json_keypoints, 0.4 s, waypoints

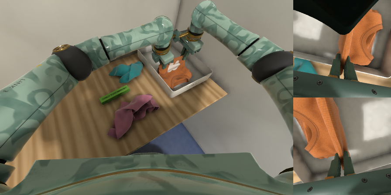R 643 -222 99, 14 1 -99, 88 45 13, 9. L 579 -101 99, 23 -19 -95, -88 -45 -13, 10. Base. Camera 162 -2 487, 50 -2 -87, -3 -100 0
{"right": {"points": [626.7, -223.6, 218.0, 630.5, -228.7, 97.3, 655.8, -215.9, 100.9]}, "left": {"points": [550.8, -78.9, 213.0, 565.8, -108.1, 96.6, 592.0, -94.8, 100.4]}, "base": [0.0, 0.0, 0.000]}

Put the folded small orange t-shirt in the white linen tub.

{"right": {"points": [650.2, -210.4, 190.6, 658.5, -214.5, 70.3, 680.4, -203.4, 74.0]}, "left": {"points": [574.8, -66.4, 186.3, 594.1, -93.0, 70.2, 616.5, -81.5, 74.0]}, "base": [0.0, 0.0, -0.001]}
